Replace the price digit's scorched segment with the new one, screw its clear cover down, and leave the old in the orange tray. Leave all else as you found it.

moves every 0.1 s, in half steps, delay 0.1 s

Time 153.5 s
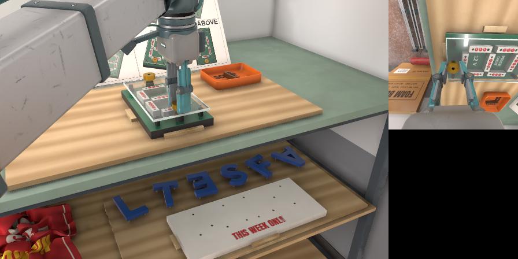C529 R492574400500600500463500593026e483522377

R500500500500650500492
R500500500500650500500
R500500500500650500500
R500500500500650500500
R500500500500650500500
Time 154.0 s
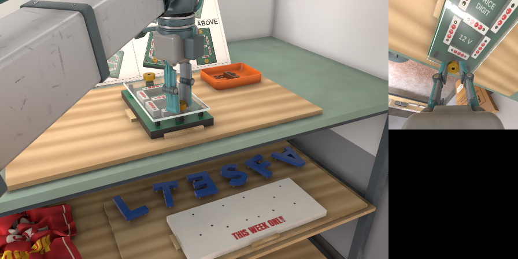C529 R492574400500600500567500574025e483522377

R499500502500650500500
R499500502500652500500
R500500500500652500500
R500500500500650500500
R500500500502650501500
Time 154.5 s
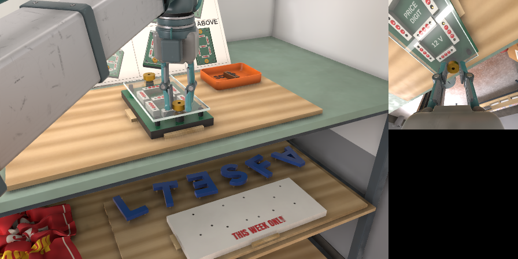C529 R492574400500600500596500471025e482522377

R500500500502650501500
R500500500502650501500
R500500500500650500500
R500500500502650501500
R500500500502652501500
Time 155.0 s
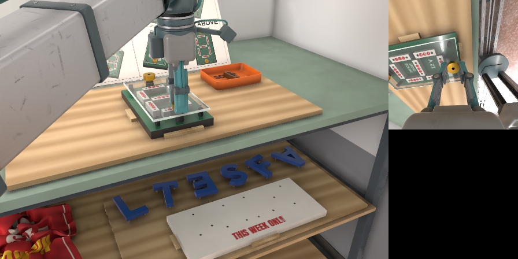C529 R492574400500600500517500401025e482522377

R500500500502652501500
R500500500502650501500
R500500500500650500500
R500500500500650500500
R500500500500650500500
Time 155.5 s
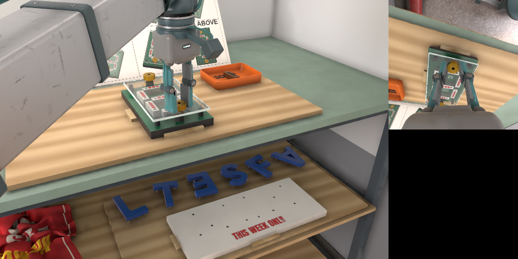C529 R492574400500600500418500442025e483522378

R500500500500642500500
R500500500500602500500
hold
hold
hold
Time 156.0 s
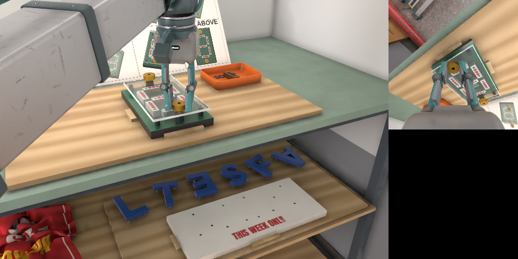C529 R492574400500600500401500516025e483522378

hold
hold
R500500500500452500512
R500500500500402500500
R500500500500364500500
R500500500500352500500
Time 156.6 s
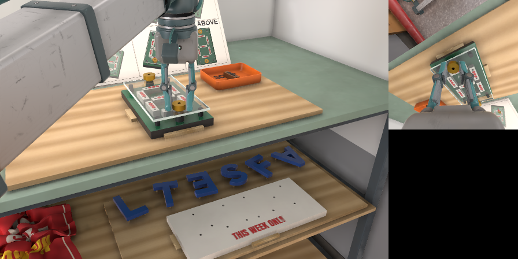C529 R492574400500600500400500493026e483522378

R500500500500350500500
R500500500500350500500
R500500500500350500500
R500500500500350500500
R500500500500350500500
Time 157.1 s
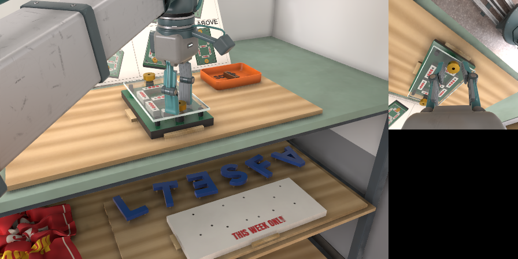C529 R492574400500600500451500413037e482522378

R500500500500350500500
R500500500500350500500
R500500500500350500500
R500500500500350500500
R500500500500350500500
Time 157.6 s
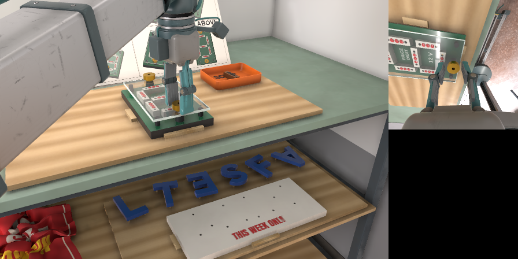C529 R492574400500600500566500425037e482522377

R500500500500350500500
R500500500500350500500
R500500500500348500500
R500500500500348500500
R500500500501350498500
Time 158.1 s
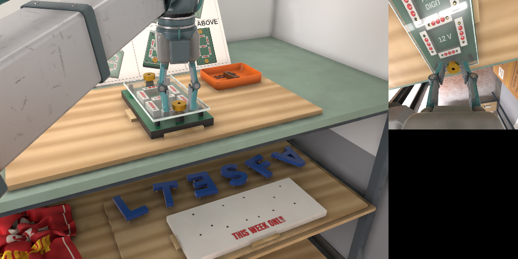C529 R492574400500600500596500527037e483522377

R500500500501350498500
R500500500501350498500
R500500500500350500500
R500500500498350499500
R500500500498350499500
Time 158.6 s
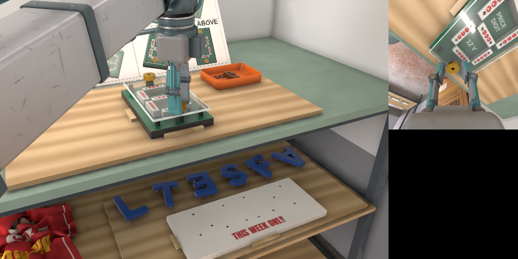C529 R492574400500600501517499598037e483522377

R500500500500350500500
R500500500500366500482
R500500500500448500500
R500500500500544500500
R500500500500614500500
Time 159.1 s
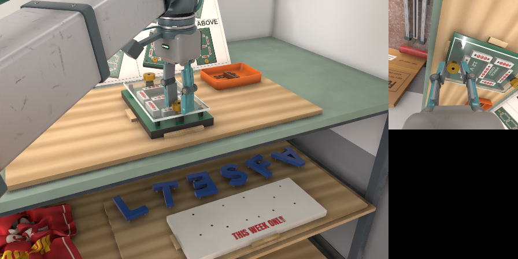C529 R492574400500600500429500571028e483522378

R500500500500642500500
R500500500500648500500
R500500500500650500492
R500502500500650500500
R500502500500650500500
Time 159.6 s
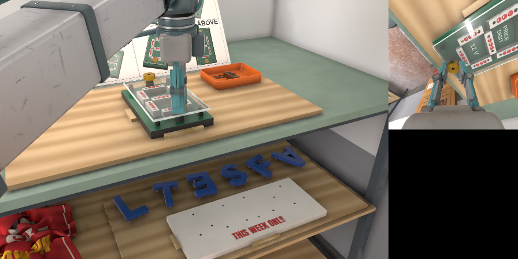C529 R492574400500600500518500598025e483522378

R500500500500650500500
R500500500500650500500
R500500500500650500500
R500500500500650500500
R500500500500652500500
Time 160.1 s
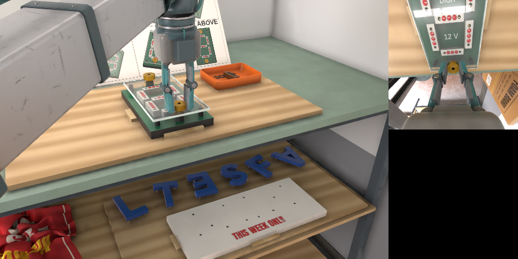C529 R492574400500600500596500527025e483522377

R500502500500652500500
R500502500500650500500
R500502500500650500500
R500500500500650500500
R500500500500650500500
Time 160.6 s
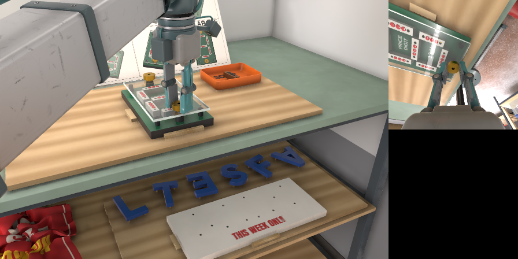C529 R492574400500600500566500425025e483522377

R500500500500650500500
R500500500500652500500
R500502500500652500500
R500502500500650500500
R500500500500650500500
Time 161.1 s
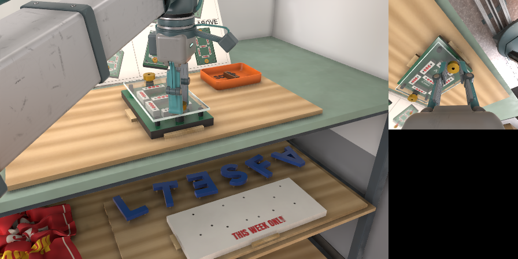C529 R492574400500600500461500408025e482522377

R500500500500650500500
R500500500500650500500
R500500500500642500500
R500500500500602500500
hold
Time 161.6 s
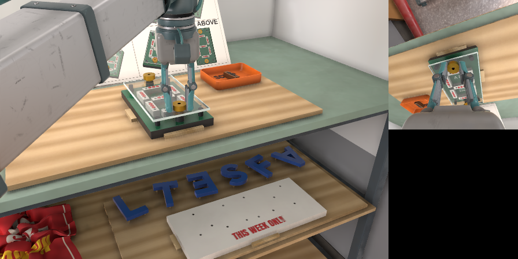C529 R492574400500600500400500493025e482522378

hold
hold
hold
hold
R500500500500452500512
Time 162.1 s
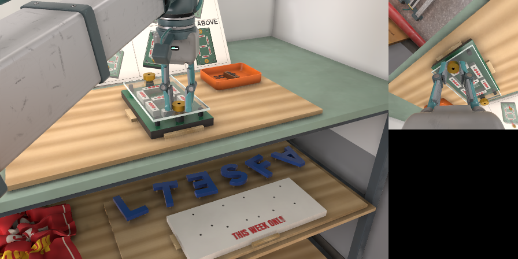C529 R492574400500600500401500517025e483522378

R500500500500402500500
R500500500500364500500
R500500500500352500500
R500500500500350500500
R500500500500350500500
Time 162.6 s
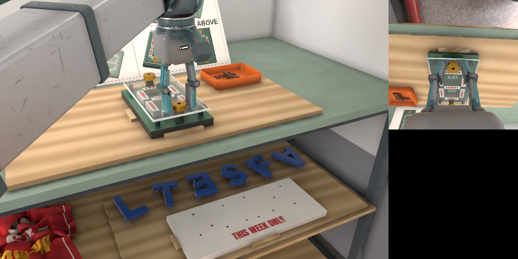C529 R492574400500600500418500442037e482522378

R500500500500350500500
R500500500500350500500
R500500500500350500500
R500500500500350500500
R500500500500350500500
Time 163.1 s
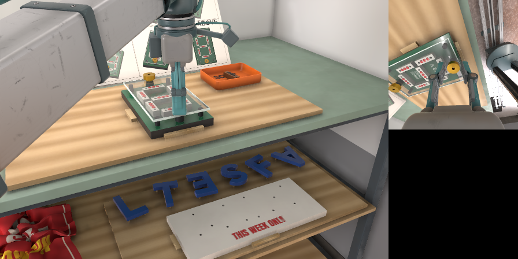C529 R492574400500600500505500400037e482522377

R500500500500350500500
R500500500500350500500
R500500500500350500500
R500500500500350500500
R500500500501348498500
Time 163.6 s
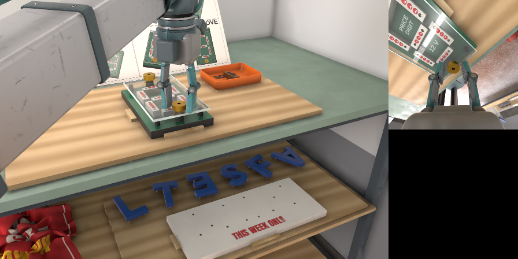C529 R492574400500600500592500461037e483522377

R500500500501348498500
R500500500501350498500
R500500500498350499500
R500500500498350499500
R500500500500350500500
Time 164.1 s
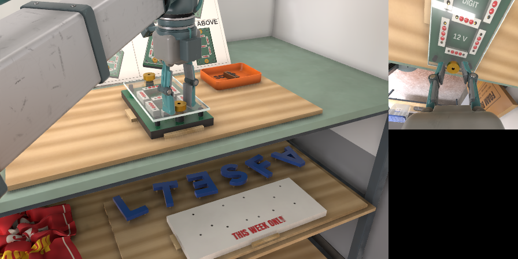C529 R492574400500600500575500566037e483522377

R500500500500350500500
R500500500500350500500
R500500500500350500500
R500500500500350500500
R500500500500366500485
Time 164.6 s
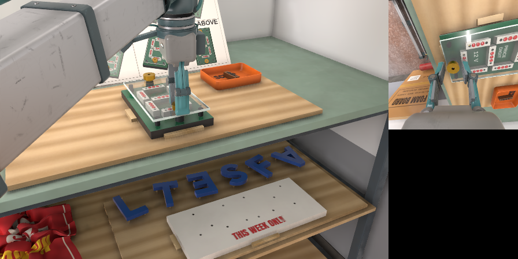C529 R492574400500600500462500593037e483522378

R500502500500448500500
R500502500500544500500
R500500500500614500500
R500500500500642500500
R500500500500648500500
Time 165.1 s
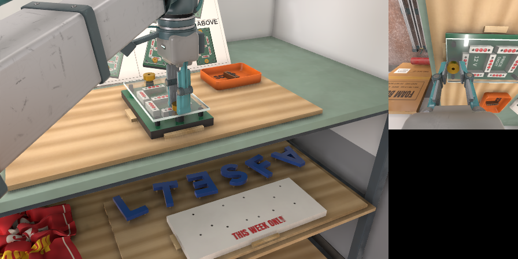C529 R492574400500600500453500588026e483522378

R500500500500650500496
R500500500500650500500
R500500500500650500500
R500500500500650500500
R500500500500650500500
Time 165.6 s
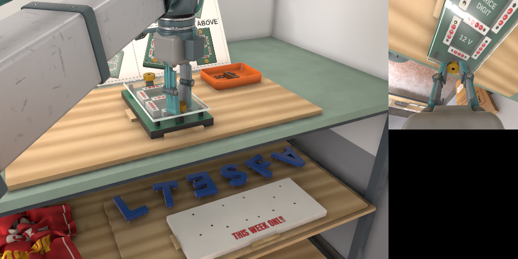C529 R492574400500600500558500581025e483522377

R500500500500650500500
R500500500500650500500
R500500500500652500500
R500500500500652500500
R500500500500650500500
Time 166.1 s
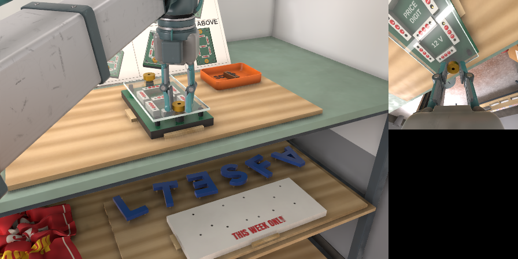C529 R492575400500600500596500472025e483522377

R500500500500650500500
R500500500500650500500
R500500500500650500500
R500500500500650500500
R500500500500652500500
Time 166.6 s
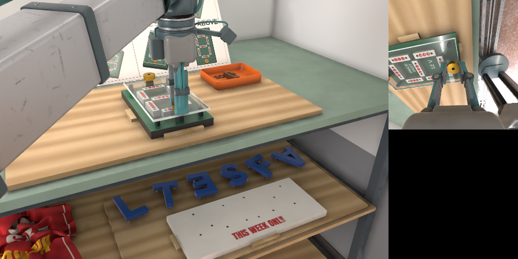C529 R492575400500600500517500401025e482522377

R500500500500652500500
R500500500500650500500
R500500500500650500500
R500500500500650500500
R500500500500650500500
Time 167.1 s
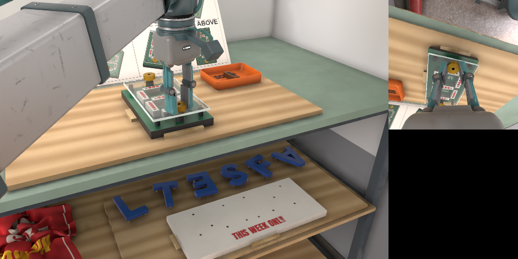C529 R492575400500600500418500442025e482522378

R500500500500642500500
R500500500500602500500
hold
hold
hold
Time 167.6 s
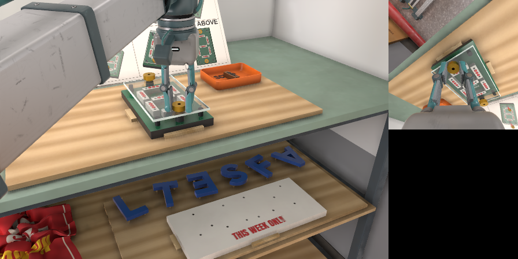C529 R492575400500600500401500516025e483522378

hold
hold
R500500500500452500511
R500500500500402500500
R500500500500364500500
R500500500500352500500
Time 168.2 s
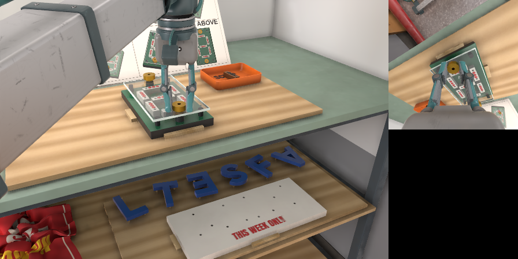C529 R492575400500600500400500493026e483522378

R500498500500350500500
R500500500500350500500
R500500500500350500500
R500500500500350500500
R500500500500350500500
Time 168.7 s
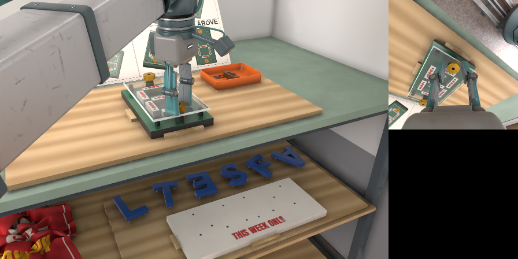C529 R492575400500600500462500408037e482522377

R500500500500350500500
R500500500500350500500
R500500500500350500500
R500500500500350500500
R500500500500350500500
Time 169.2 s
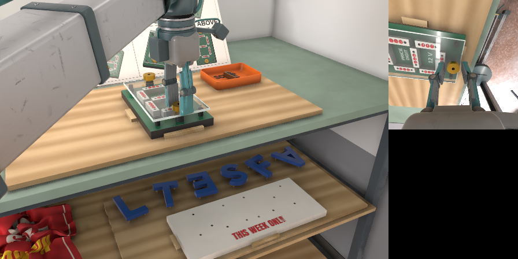C529 R492575400500600500566500425037e483522377

R500500500500350500500
R500500500500348500500
R500500500500348500500
R500500500501350498500
R500500500501350498500
